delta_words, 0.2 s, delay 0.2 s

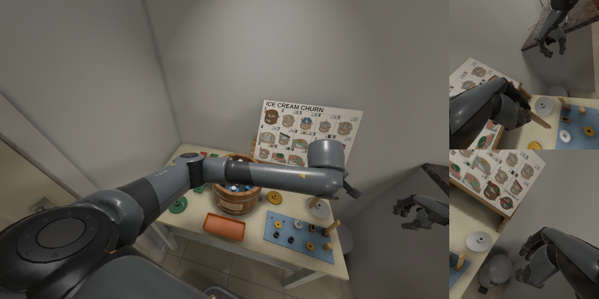R 568 482 203, 1 100 1, 40 -1 92, 26, tips 16 25 123, 25 68 125, 6 68 125, -13 40 66. L 343 445 291, 2 100 1, -88 2 -48, 0, tips 16 -38 124, 24 -56 125, 6 -45 64, -14 -43 56. Base. Camera 745, 0 67 74, 100 0 0

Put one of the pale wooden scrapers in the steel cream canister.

R right 0 tipaway 0 open 1t500501500i500500500m500499500r500500500 L left 77 up 44 away 42 ccw 20 tipleft 1t503489496i499510495m500500500r500500500 B500500500
